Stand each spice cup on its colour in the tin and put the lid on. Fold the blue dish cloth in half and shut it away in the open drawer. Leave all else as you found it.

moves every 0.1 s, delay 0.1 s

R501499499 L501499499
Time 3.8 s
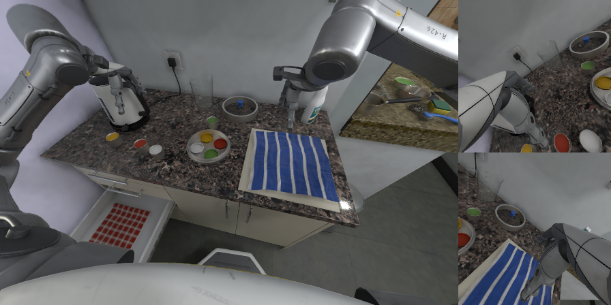C551 R545575351500600500513500599103t509490633i525612635m507613635r489613631e625539304 L418575368500600500487500401104t509510633i525388635m507387635r489387631e362574291

L497501498500498500500t501496501i500504501m500504500r500504500
L491505498500496500500t501493501i500507501m500507500r500507500
L481512495500491500500t501491500i500509500m500510500r500510500
L470520490500486500500t502490500i500509500m500510500r500510500
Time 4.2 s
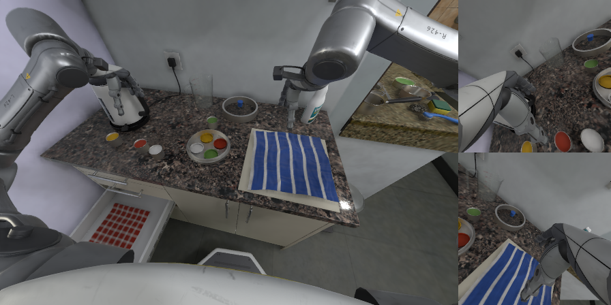C551 R545575351500600500513500599103t509490633i525612635m507613635r489613631e625539303 L415577368500600500492500400094t510504634i525394636m506393635r489393631e361575290

L464523482500484501500t502490500i500510500m500510500r500510500
L463524474500483501500t500494500i500503500m500503500r500505500
L464524472500483501500t501478499i499512500m500507500r500504500
L466523474500484501500t500499500i500500499m500502500e496520466
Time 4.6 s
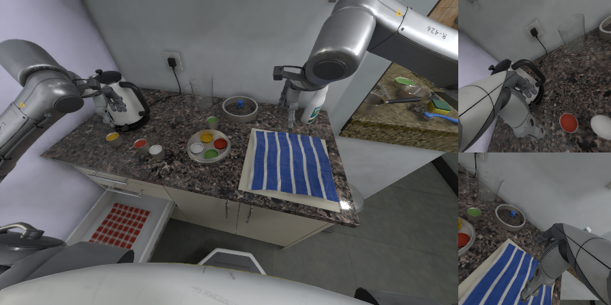C551 R545575351500600500513500599103t509490633i525612635m507613635r489613631e626539304 L400588359500600500517500401073t511493634i525404636m506403635r489403631e357580275

L468521488500485501500t500497500i500502500m500503500r500501500e500517478
R501500499 L469520508499486501500t499509500i501497500m500499500
L471519522499487501500
L475518529500489501500i500499500
